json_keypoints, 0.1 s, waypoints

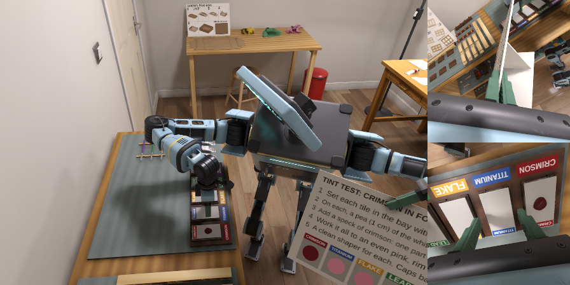R 381 -281 77, 1 0 -100, 92 38 0, 68. L 443 265 367, 18 -75 -64, -84 22 -49, 3. Base. Camera 1049 -22 972, -74 -25 -63, -32 95 -1
{"right": {"points": [380.6, -280.0, 196.5, 340.9, -297.2, 76.3, 421.8, -263.9, 76.7]}, "left": {"points": [421.9, 355.0, 443.3, 433.9, 267.5, 361.3, 453.1, 262.6, 372.5]}, "base": [0.0, 0.0, 0.000]}

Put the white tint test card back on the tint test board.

{"right": {"points": [380.4, -280.3, 195.9, 341.0, -297.6, 75.7, 422.0, -264.2, 76.2]}, "left": {"points": [422.1, 354.2, 445.6, 433.1, 267.7, 362.3, 453.3, 262.3, 374.0]}, "base": [-10.5, 0.3, -0.089]}
